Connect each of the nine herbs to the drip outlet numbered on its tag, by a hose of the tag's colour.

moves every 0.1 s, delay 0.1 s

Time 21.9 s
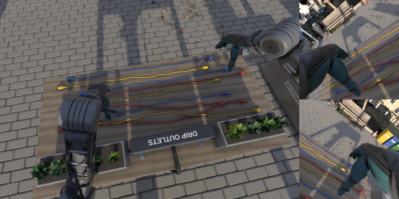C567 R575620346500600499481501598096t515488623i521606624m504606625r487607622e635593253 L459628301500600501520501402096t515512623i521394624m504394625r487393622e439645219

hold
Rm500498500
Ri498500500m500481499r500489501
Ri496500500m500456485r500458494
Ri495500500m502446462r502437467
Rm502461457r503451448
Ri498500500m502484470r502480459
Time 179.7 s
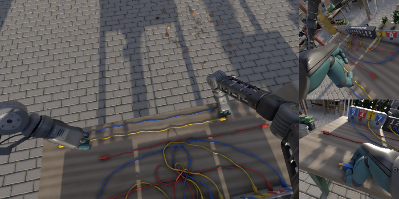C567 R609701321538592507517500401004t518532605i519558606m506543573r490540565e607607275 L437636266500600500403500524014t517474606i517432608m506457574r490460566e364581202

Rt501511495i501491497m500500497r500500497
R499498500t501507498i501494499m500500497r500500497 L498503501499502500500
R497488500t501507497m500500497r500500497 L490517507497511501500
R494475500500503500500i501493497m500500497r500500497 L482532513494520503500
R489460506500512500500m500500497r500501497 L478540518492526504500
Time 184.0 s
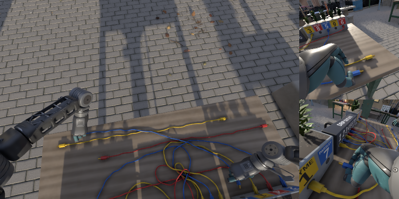C567 R598691230507593463402500481004t519533606i519558607m507545563r489544555e646566232 L407688285462592493483500598014t517474606i517432608m506457574r490460566e391605243

R503507484502498501500
R504506481502498501500
R503503483
R503500487t500507495i501494497r500500501
R502500490
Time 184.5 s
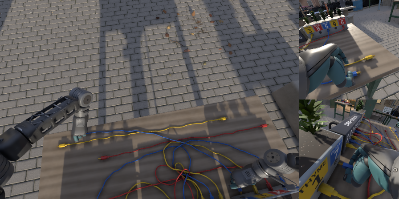C567 R599693222507594465402499479003t519533606i519558607m507545563r489544555e646566232 L407688285462592493483500598014t517474606i517432608m506457574r490460566e391605243

R501500491
R501500492
R501499495499500500500
Ri501492497
R501500497t501509496i502490496
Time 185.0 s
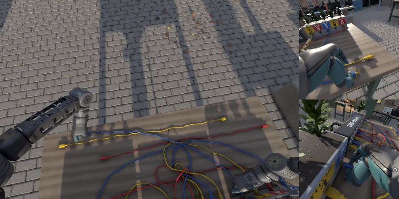C567 R599693219507593465402499479003t518534605i518559607m507545563r489544556e646565232 L407688286462592493483500598014t517474606i517432608m506457574r490460566e391605243

Rt501511494i502488494
Rt502515492i503485492
R503500494500503500500t503522486i505478486
R505500491499506500500t504524484i506477484
R506500489499506500500t504526483i505476483
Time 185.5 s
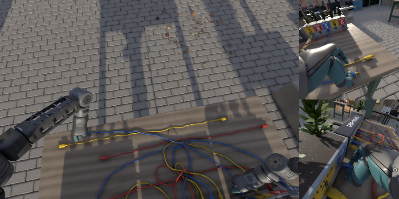C567 R600693219506594465402499481002t517535605i518558607m507545563r489544556e646565231 L407688286462592493483500598014t517474606i517432608m506457574r490460566e391605243

R505500489499504500500i506476483e501499494
R506500485498505500500
R508499482497506500500i506475482
R508500481497505499500
R507500484498503499500
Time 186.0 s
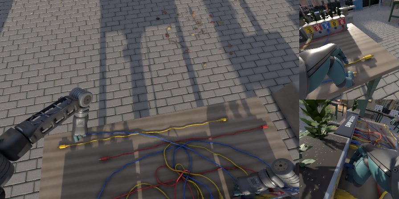C566 R601693216502593463400499492001t515536605i518559608m507545563r489544556e646564229 L407688286462592493483500598014t517474606i517432608m506457574r490460566e392605243

R507499485498501500500
R508498485498501500500
R507497484
R506497483
R506498483498500500500
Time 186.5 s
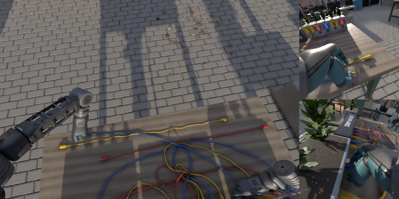C566 R601693215502593462400500494000t513538604i518560608m507545563r489544556e646564229 L407688286462592493483500598014t517474606i517432608m506457574r490460566e392605243

R505499482498501501500
Rt508522485i506473481
hold
R505499483
hold
R504499485
R502499496499499500500
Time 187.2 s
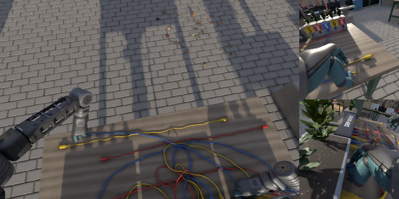C566 R601693215501592462400499496000t512538604i518560608m507545563r489544556e646564229 L407688286462592493483500598014t517474606i517432608m506457574r490460566e392605243

R499500506500500500500
R499500507
hold
Rt506520487i505476483
Rt506523484i505474480
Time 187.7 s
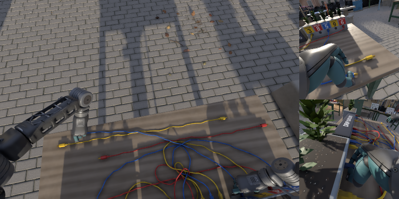C567 R601693217501592461400499496000t514537605i519559608m507545563r489544556e646565230 L407688285462592493483500598014t517474606i517432608m506457574r490460566e391605244

L503498501
L514488503500501500500e501492508
L527477506500502500500e502481515
L534470508500502501500e505473521
L532471506500502501500e506476518
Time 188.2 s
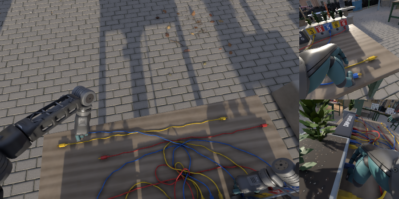C567 R601693216501592461400499496000t514537605i519559608m507545563r489544556e646564230 L412684286462592494484500599014t517474606i517432608m506457574r490460566e392601246

L520481504e504485511
L508493502
hold
hold
hold
